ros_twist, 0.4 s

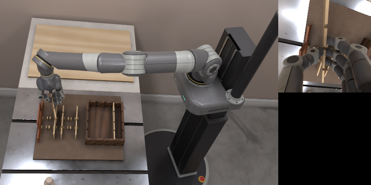R 759 -127 995, -9 0 -100, -100 -1 9, 0, tips 0 -13 175, 30 10 178, 0 10 178, -30 10 178. Base. Camera 855 967 2384, -30 -58 -76, -95 28 16

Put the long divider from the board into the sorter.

twist: {linear: {x: -0.085, y: 0.051, z: 0.005}, angular: {x: -0.01, y: 0.00, z: 1.25}}
gripper: {position: 0.000}
thumb: {thumb_x: 0.000, thumb_y: 0.000, thumb_z: 0.000}
index: {index_x: 0.000, index_y: 0.000, index_z: 0.000}
middle: {middle_x: 0.000, middle_y: 0.000, middle_z: 0.000}
ring: {ring_x: 0.000, ring_y: 0.000, ring_z: 0.000}
cmd_vel: {linear: {x: 0.000, y: 0.000}, angular: {z: 0.000}}
